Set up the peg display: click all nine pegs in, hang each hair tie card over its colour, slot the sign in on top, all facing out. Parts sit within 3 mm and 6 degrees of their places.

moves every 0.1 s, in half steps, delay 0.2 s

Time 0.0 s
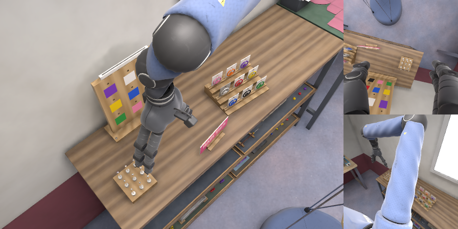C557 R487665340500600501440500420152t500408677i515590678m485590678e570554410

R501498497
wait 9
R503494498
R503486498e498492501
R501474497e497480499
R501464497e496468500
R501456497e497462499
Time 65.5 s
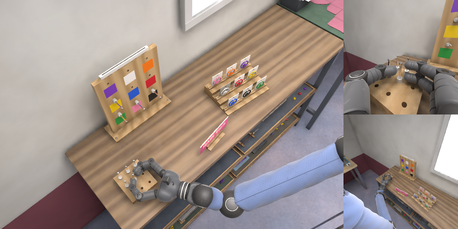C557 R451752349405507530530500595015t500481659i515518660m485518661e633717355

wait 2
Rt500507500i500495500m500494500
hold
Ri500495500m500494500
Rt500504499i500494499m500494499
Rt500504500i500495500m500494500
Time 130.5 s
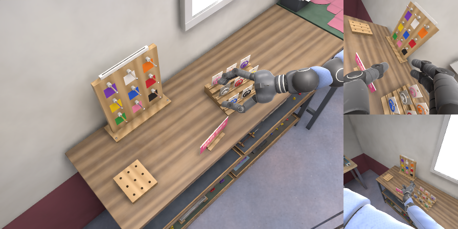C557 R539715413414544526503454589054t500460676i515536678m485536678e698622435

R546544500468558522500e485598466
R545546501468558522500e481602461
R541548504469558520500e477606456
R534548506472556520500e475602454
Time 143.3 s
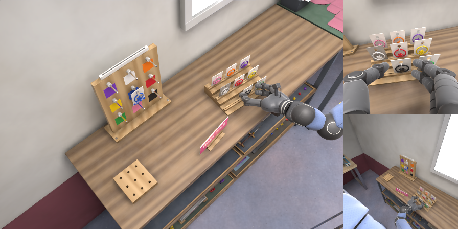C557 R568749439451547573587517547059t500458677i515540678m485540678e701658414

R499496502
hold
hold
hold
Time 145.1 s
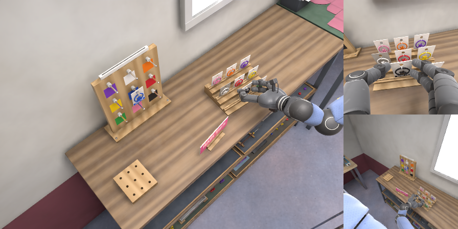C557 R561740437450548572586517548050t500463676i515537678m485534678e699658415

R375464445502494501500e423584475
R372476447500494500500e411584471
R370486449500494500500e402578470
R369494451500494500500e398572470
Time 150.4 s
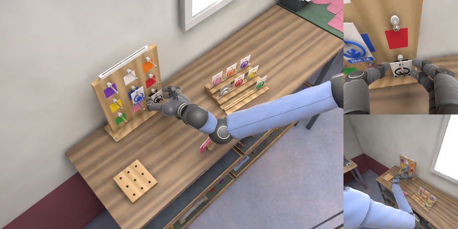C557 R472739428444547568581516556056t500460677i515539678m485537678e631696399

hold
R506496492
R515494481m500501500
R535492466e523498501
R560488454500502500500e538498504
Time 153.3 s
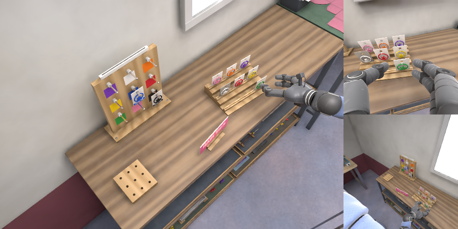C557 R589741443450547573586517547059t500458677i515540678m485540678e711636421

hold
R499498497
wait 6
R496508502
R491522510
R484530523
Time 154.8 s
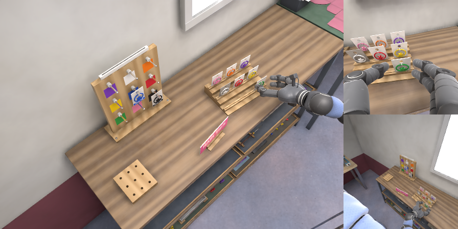C557 R584748450451547573586517547059t500458677i515540678m485540678e709641420

R494498506
hold
hold
Rt500504500i500496500m500496500
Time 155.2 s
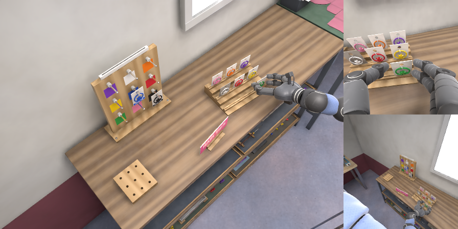C557 R583749452450547573586517548059t500458677i515540678m485540678e708641420

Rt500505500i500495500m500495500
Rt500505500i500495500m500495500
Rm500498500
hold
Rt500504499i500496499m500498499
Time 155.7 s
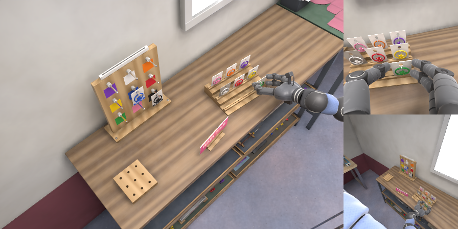C557 R583749452450547573586517548050t500463677i515537678m485534678e708641421

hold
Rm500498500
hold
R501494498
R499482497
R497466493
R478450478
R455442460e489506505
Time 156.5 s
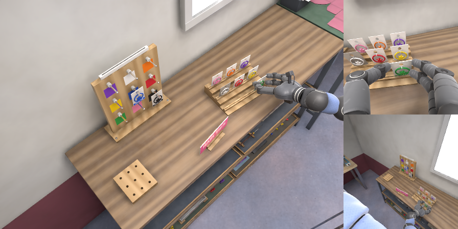C557 R583746452450547573586517548049t500463676i515537678m485533678e708639421

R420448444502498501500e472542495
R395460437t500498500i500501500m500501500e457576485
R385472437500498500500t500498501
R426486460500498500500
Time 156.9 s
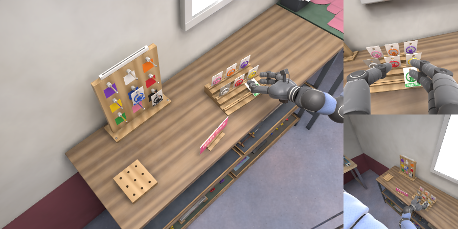C557 R567736442449547572585517549045t500466676i515533677m485533678e703648420

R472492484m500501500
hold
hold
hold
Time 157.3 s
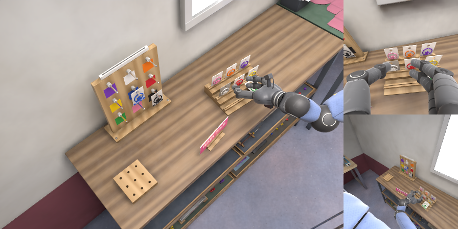C557 R558734437449547572585517550048t500464677i515534678m485534678e698656417

Rt500495502i500505502m500505502
R498496496t500482505i500515504m500517504
Rt500461504i500536504m500539504
Rt500453498i500539501m500540501
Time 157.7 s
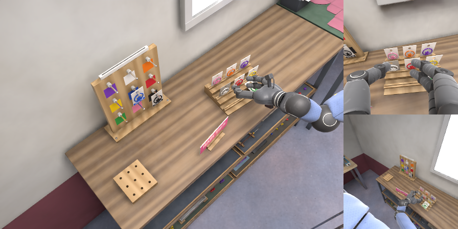C557 R558734437448547572585517550061t500457679i515540680m485541680e698656417

Rt500465495i500538496m500537495
hold
Rt500493498i500513497
Rt500497499
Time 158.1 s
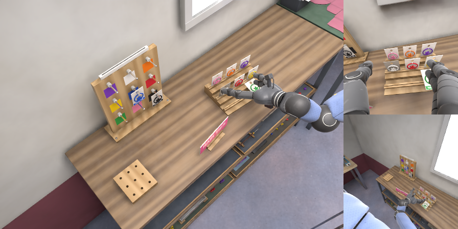C557 R558734437448547572585517550152t500411678i515586679m485586679e698656417

Rt500500499i500499499m500498500
R502494497501498496500t500510500i500489500m500489500
R502488497502494489500t500512500i500488500m500488500
R502484497508486477500t500511500i500489500m500489500
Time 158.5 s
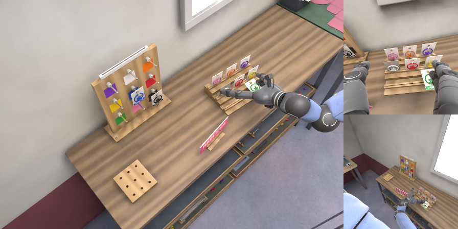C557 R558734437449548571585516550151t500412677i515586678m485585678e698656418

R505482496516476462500t500508500i500489500m500489500
R504482498521466447500t500506500i500489500m500488500
R506484499525458437500t500505500i500489500m500489500
R507486497526452436500t500506499i500489500m500489500
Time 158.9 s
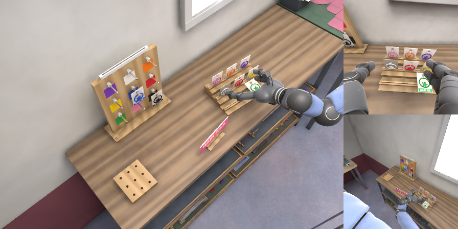C557 R559731437450553568576490564122t500425677i515570678m485569678e699649422

R508486498525448435500t500507499i500489500m500488500
R508486498525446435500t500508500i500489500m500488500e507402543
R508488498524444436500t500509500i500489500m500488500
R508490498521442440500t500509500i500489498m500488495
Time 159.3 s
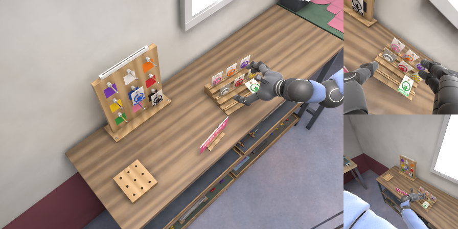C557 R560729437454563562534448578100t500433677i515557678m485555678e699634429

R508492498517442442500t500509500i500488493m500488490
R509492501517440442500t500509500i500488487m500487483
R511492502517438442500t500509500i500489485m500496493
R509494501516436443500t500511495i500496493m500497493
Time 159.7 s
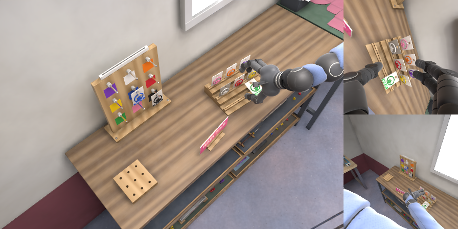C557 R562728438459573555475433570073t500444677i515541671m485538668e700621434

R509494501515434445500t500512489i500497494m500499496
R508494503516432448500t500512485i500499497
R509494504515430450500t500509491m500499499
R508496503514430451500t500502502i500499499m500498499
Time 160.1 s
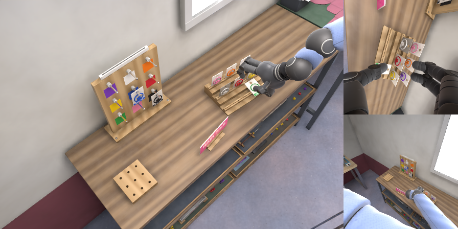C557 R563727438464581547424446535052t500460666i515534661m485535660e697617437

R508496503512430453500t500500499i500501500m500500499
R508496503511428455500t500501497i500499500
R507496504511426455500t500500498m500499500e478494514
R505496503511424459500t500499499i500501500m500501501e481492511
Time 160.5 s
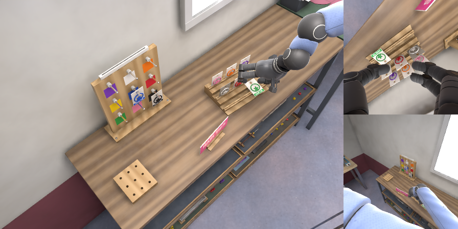C557 R565727440470588538405475484048t500464663i515534660m485534659e693616439

R505498503510422461500t500500498i500501500
R508498503510422463500t500501497
R508498503509422465500t500501497
R507498504508422467500
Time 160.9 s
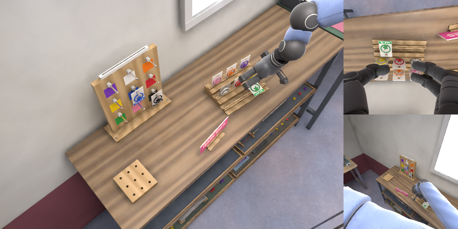C557 R567728441477592530426503433048t500464660i515535660m485535660e689615441

R507498504507420468500
R508500506508418470500
R509500504507418471500
R508500503505416475500e491490506
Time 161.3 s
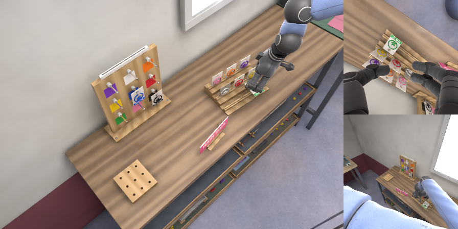C557 R569728442483596524478520404048t500464659i515535660m485535660e687615442

R507502504505416475500
R508502506506416477500
R509504504506416480500
R510504507508416481500
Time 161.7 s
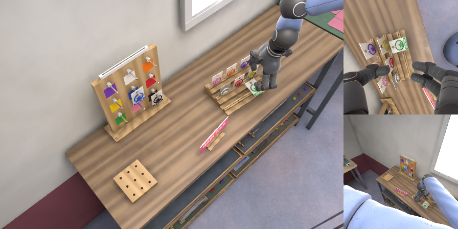C557 R571729443487598518541522412048t500464658i515535660m485535660e684614444

R509504504508416484500
R508506503508414484500
R509508504510414485500
R510510507510414485500
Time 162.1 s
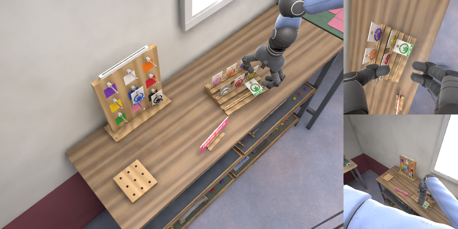C557 R573731445489598516587517454048t500464658i515535660m485535660e685614444

R512510508510416485500
R510512507509416487500
R510516507509416487500e507488500
R510522509508424488500
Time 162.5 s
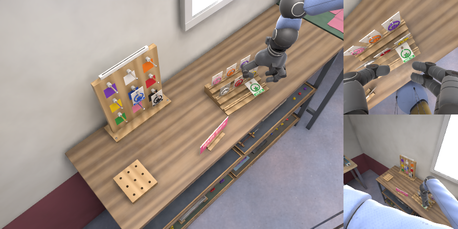C557 R574734447489598516599508515048t500464658i515535660m485535660e686613443

R511530512508440491500
R512546515506462494500
R508558517
R503556514
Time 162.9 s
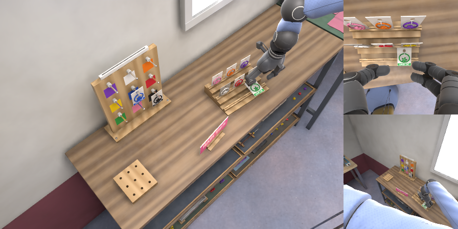C557 R577741450489598517583500556048t500464658i515535660m485535660e686613443

R500540507500500500500
R500520500
R501506498
hold
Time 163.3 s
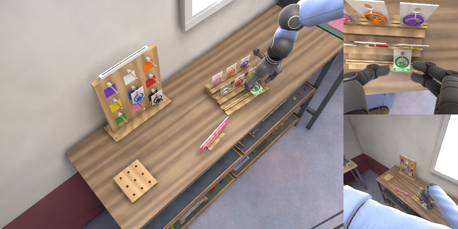C557 R577751453490598516582499557048t500464658i515535660m485535660e684617443

hold
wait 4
R501494498
hold
hold
